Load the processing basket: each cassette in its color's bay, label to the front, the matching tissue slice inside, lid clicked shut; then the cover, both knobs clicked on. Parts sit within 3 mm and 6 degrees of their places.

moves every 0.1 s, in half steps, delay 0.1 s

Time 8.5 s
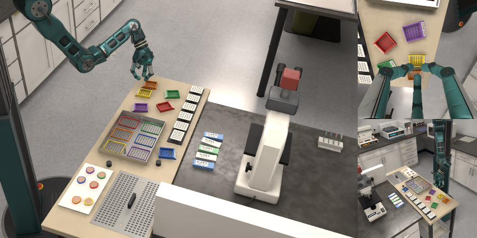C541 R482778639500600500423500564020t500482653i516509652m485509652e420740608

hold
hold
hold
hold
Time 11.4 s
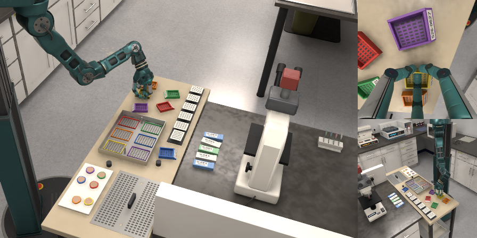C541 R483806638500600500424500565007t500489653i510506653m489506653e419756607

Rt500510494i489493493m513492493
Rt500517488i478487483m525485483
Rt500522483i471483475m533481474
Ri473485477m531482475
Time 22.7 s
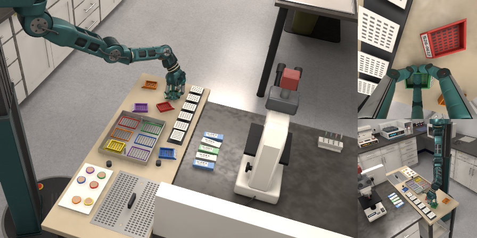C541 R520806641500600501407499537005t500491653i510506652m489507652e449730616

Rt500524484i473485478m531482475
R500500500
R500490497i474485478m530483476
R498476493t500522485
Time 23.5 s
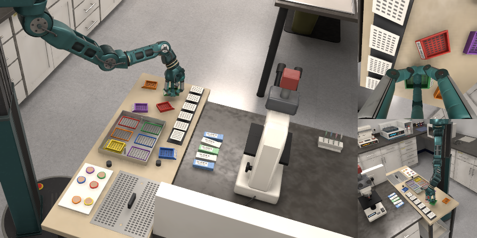C541 R518797635500600501408500540000t500493651i506503650m490506651e444738611

R464490407499518501500t500521486i475486480m529483478
R466496406499518501500t500522485i474485478m530483476
R466500406499518501500
R466502406499518501500
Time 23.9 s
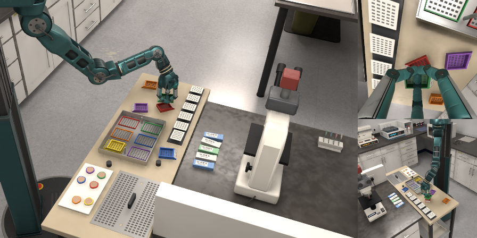C541 R511795616501600501414500552000t500494651i506503650m490506651e436749601

R466502406499516501500
R464500407500516500500
R464500407500518500500
R466500409499518501500
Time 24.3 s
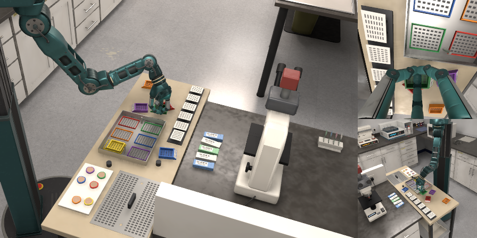C541 R503795596501600501421500562000t500494651i506503650m490506651e428756592

R469504414499516501500
R471508424499514501500
R480510445499510501500
R488508468500506500500
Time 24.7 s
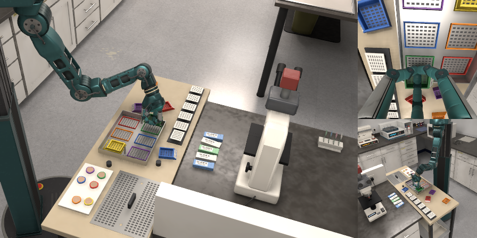C541 R497796578500600501429500570000t500494651i506503650m490506651e422759585

R495506488
R500502497
hold
hold
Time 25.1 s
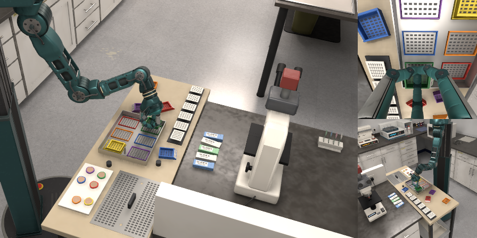C541 R496797576500600501430500572000t500494651i506503650m490506651e421760583

hold
hold
R500500500499502501500
R500504500
R501508501
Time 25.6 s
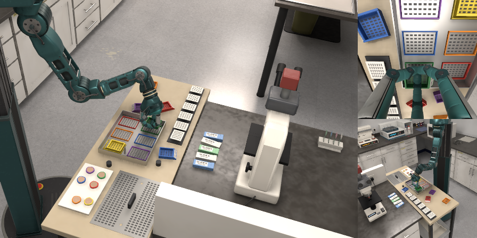C541 R496797576500600500431500572000t500494651i506503650m490506651e421760583

R501520501
R500528500
R500524500
R500516500
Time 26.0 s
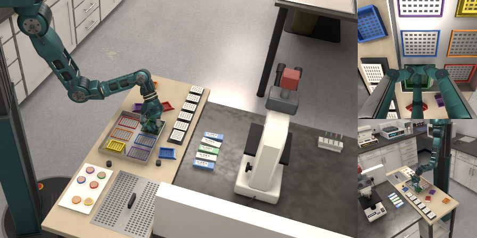C541 R496802576499600500431499572000t500494651i506503650m490506651e421760583

R500512500
R499510499
R499506499
R500506500
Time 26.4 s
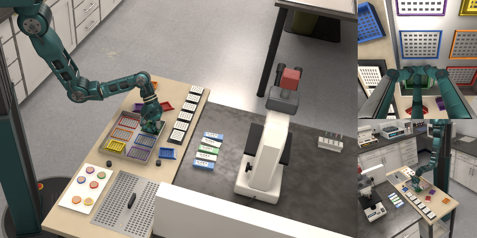C541 R496804576499600500431500572000t500494651i506503650m490506651e420760583

hold
hold
R500500500i475485479m529483477
R500498500t500515490i482489486m523487484
Rt500501497i496498496m508495495
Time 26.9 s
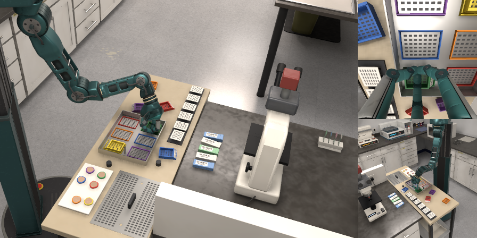C541 R496804576500600500431500572000t500494651i506503650m490506651e420761583

Rt500491501i507504502m497502501
Rt500491502i509505503m496503501
Rt500491502i509505503m496502501
Rt500496501
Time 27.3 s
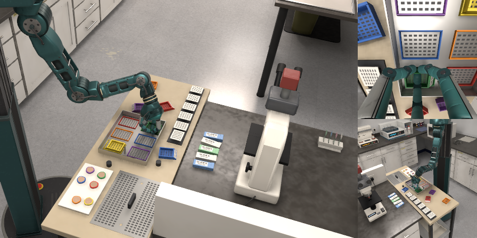C541 R496804576500600500431500572010t500486652i511506651m488507652e420761583

Rt500499500i501501500
Rt500501500
hold
R500498500
R500488503
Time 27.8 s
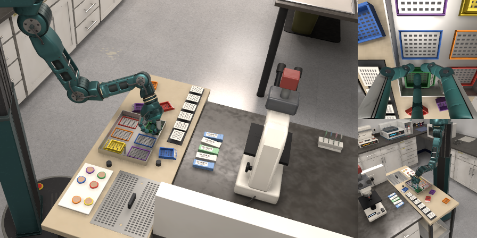C541 R496804576500600500431500572017t500483653i515509653m485508653e420761583

R500476506t500498500i501501500m499501500
R498464520
R497458543500498500500
R494470570500496500500
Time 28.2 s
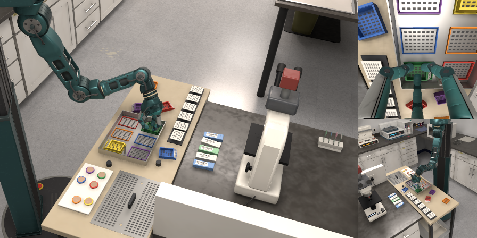C541 R496798579500600500431500572020t500482653i516509653m485509653e421760584

R493488590500494500500
R492498600500494500500
R494500601500494500500
R492500603
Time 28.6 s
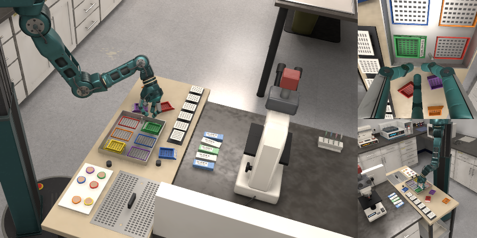C541 R494795598500600500428500569020t500481653i516509653m484509653e422759590

R494500601500494500500
R491500601501494501500
R491500601501494501500
R491500601500494500500
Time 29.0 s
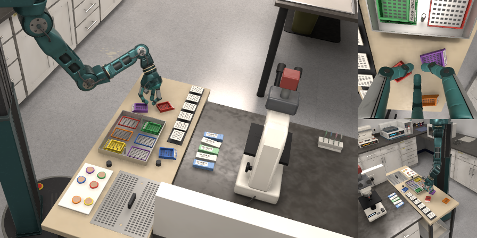C541 R493795619500600500425500566020t500481653i516509653m484509653e424757599

R492500603500494500500
R494498601501494499500
R494498601503494500500
R492500594
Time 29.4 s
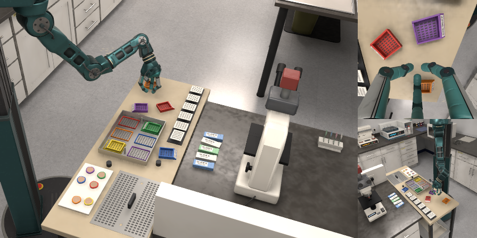C541 R491795641500600499422501563020t500481653i516509653m484509653e426752610

R492500584500496500500
R495500557500496500500
R498498533
R499498513
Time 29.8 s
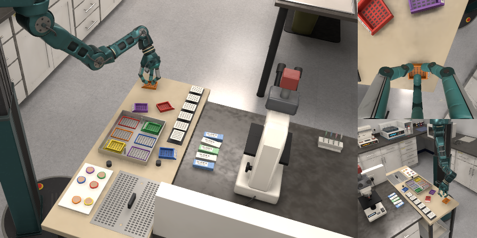C541 R490796656500600499421501561020t500481653i516509653m484509653e429745621

hold
R500500500
hold
hold
hold
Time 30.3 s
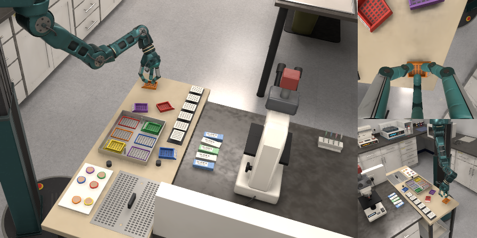C541 R489795657500600500421500561020t500481653i516509653m484509653e429744622

hold
hold
R501506499
R500518500
R500532500
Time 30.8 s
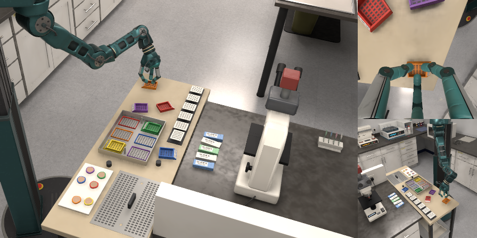C541 R490796657500600500421500561020t500481653i516509653m484509653e429744622

R500544500
R499546499503498500500t500503500i497498500m503498500
R499534499t500506500i495497500m505497500
R500520500500500500500m505497500
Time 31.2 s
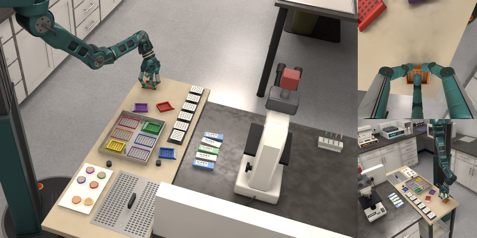C541 R489804657500600500420500560019t500482653i516509653m485509653e429745621

Rt500506500i495497500m505497500
Rt500506500i495497500m505497500
R499504499t500506500i499500500m501500500
Rt500507499i500500499
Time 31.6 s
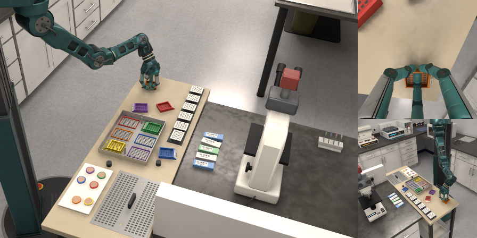C541 R490806657500600500420500560007t500488654i511506654m490506653e429744621

Rt500511494i487492492m513492492
Rt500519487i475486483m525486483
Rt500525482i470483476m533481473
Ri473484478
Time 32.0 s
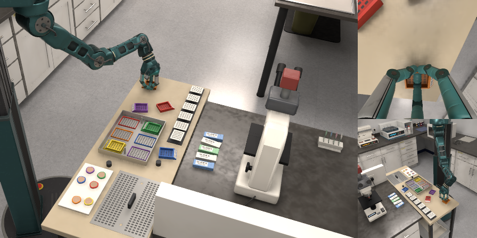C541 R490806657500600500420500560001t500492652i507504651m490506652e429744621

Rt500522485m532482475
hold
R499500499i473484477
R498490496
R497474492t500520487i475486480m529483478
R493454472500502500500t500516490i481489486m524486484
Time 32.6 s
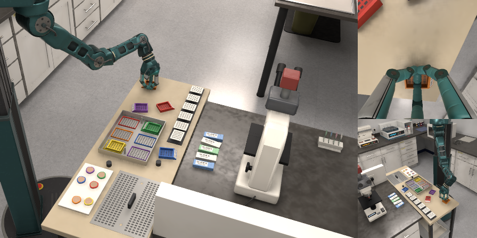C541 R489806657500600500420500560000t500493652i506503651m490506652e428745621

R487444446
R479456421500504500500t500517489i479488484m525485482
R476478407500504500500t500519487i476486481m528484478
R472494398500504500500t500521485i474485478m531482475
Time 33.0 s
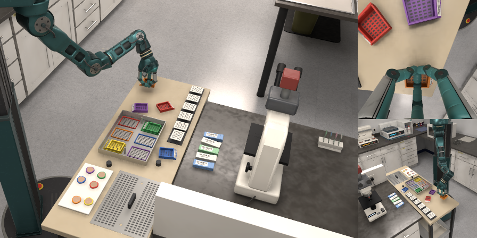C541 R487796647500600501421500562000t500493652i506503651m490506653e425751614

R472500398499504501500t500522485i473484477m532482474
R472500398499506501500t500522485
R474500400499506501500
R472500398
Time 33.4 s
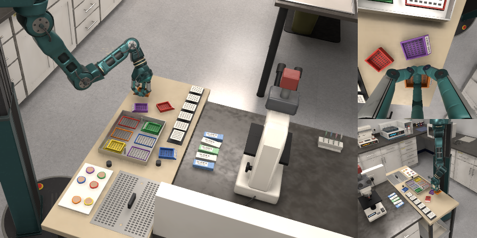C541 R481795625500600501423500564000t500494651i506503651m490506652e416759600

R472500398497504500500
R472502398499506499500t500517489i479488484m526485481
R474502400500506500500t500518489i478487483m527484481
R473500401499504501500t500515491i481489486m524486484
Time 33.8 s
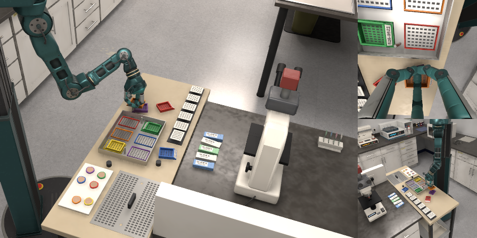C541 R475795604500600501426500567000t500494651i506503651m490506652e407764590

R473500401499504501500m524486483
R474500400499506499500t500516490
R472500398
R474504405499504501500t500517489i479488484m526485481
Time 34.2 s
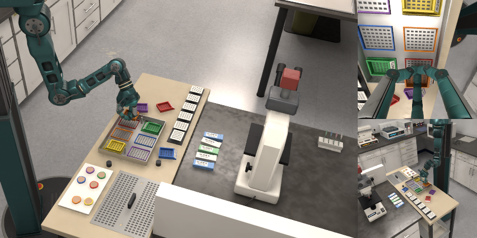C541 R470795582500600501428500570000t500493652i506503651m490506653e398766583

R476508415499504501500t500516490i480489486m524486483
R485510441t500518488i478487483m527484480
R491510468499502499500t500516490i480489486m524486483
R496506486
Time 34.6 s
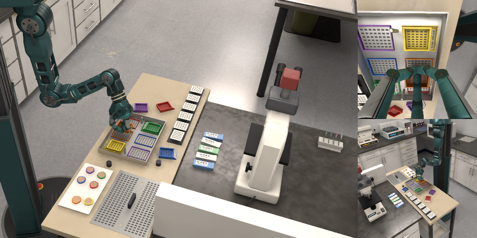C541 R465797565500600501430499571000t500493652i506503651m490506653e393767580

hold
hold
hold
hold
hold
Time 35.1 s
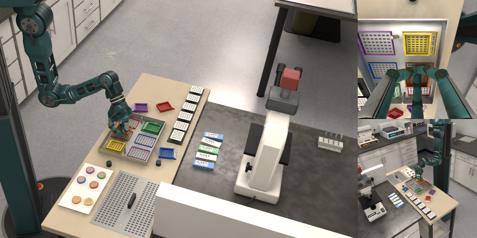C541 R464797563500600500430500572000t500493652i506503651m490506653e392767580

R500500500499500501500
R500502500
R500506500500498500500
R500516500500498500500
R500524500
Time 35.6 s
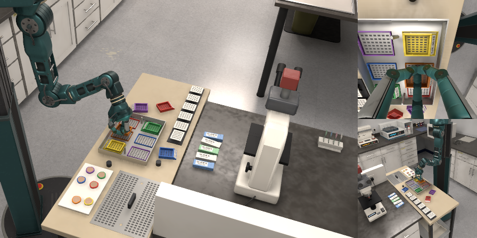C541 R464798563500600500430500571000t500493652i506503651m490506653e392767580

R500524500
R500516500
R500510500
R500508500
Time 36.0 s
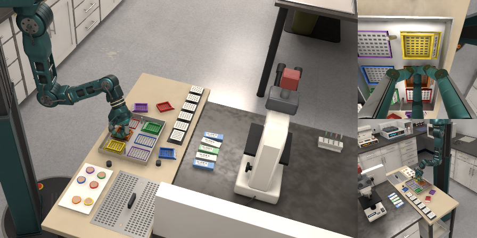C541 R464802563500600500430500571000t500493652i506503651m490506653e390767580

R500508500
hold
R500504500t500517489i479488484m526485481
Rt500516490i480489485m524486483
